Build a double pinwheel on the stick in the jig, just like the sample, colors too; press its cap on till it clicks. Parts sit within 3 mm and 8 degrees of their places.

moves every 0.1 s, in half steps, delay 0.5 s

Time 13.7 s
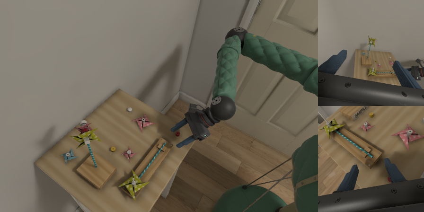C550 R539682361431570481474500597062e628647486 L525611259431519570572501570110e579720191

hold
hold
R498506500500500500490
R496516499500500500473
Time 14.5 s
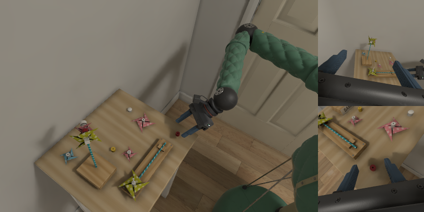C550 R542685367432571482474500597062e635648490 L525611259431519570572501570110e579720191

R502510500
R502502500
hold
R502498502498500500479
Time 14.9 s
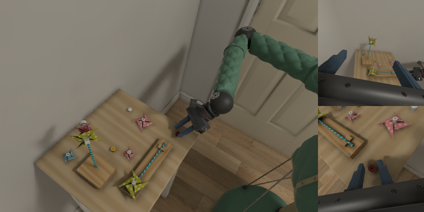C550 R540692367432571482474500597032e634652489 L525611259431519570572501570110e579720191

R502498502e500496500
hold
hold
hold
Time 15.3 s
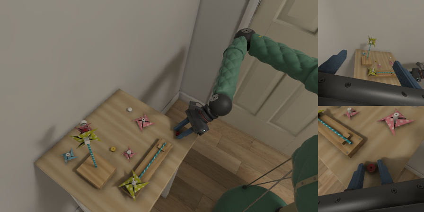C550 R540693367432571482474500597032e635653489 L525611259431519570572501570110e579720191

hold
hold
R502498502500500500490
hold
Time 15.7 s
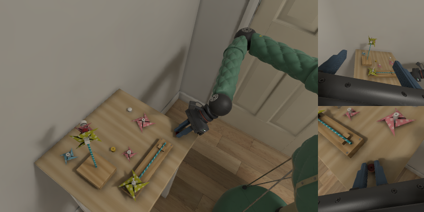C550 R540693367432571481474501597017e635653489 L525611259431519570572501570110e579720191

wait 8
R500490492
R496478478
R484464456
R469456434e418488454
R456456419e401484439
R449458414e400486431
R446460417e408492430
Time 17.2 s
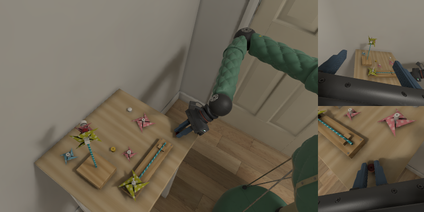C550 R540692365432571481474501597017e632652488 L525611259431519570572501570110e579720191

R443460415e408488424
R440460418e414486422
R436460420e423488423
R435462423e428486422
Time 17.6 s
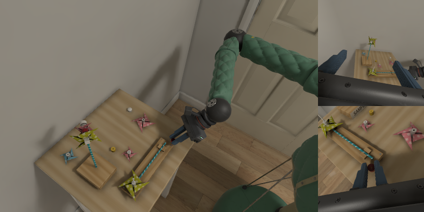C550 R530683349432571481474500597017e613649476 L524611259431519570572501570110e579720191

R433466423e432484419
R434470429e441488424
R439472436e451490432
R454480448
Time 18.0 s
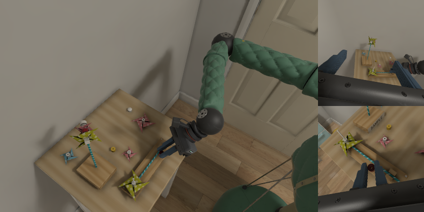C550 R517676331432571481474501597017e595646460 L525611259431519570572501570110e578720191

R469490463
R482496481
R492500491
hold
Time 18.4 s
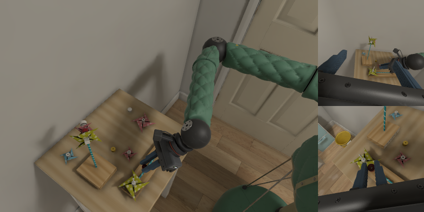C550 R502670316432571481474500597017e582642444 L525611259431519570572501570110e578720191

hold
hold
hold
R504500501
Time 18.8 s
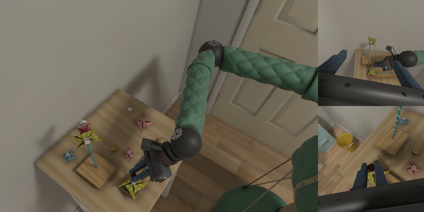C550 R497669310432571481474501597017e578642438 L525611259431519570572501570110e578720191

R504502501
R504504501
R502502502
R502500502
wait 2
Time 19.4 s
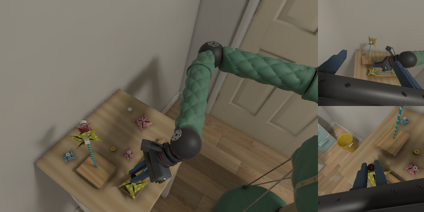C550 R497670310432571481474501597017e578642438 L525611259431519570572501570110e578720191

R502510500
R502526500
R502536502
R502534502
R504526501e502516498
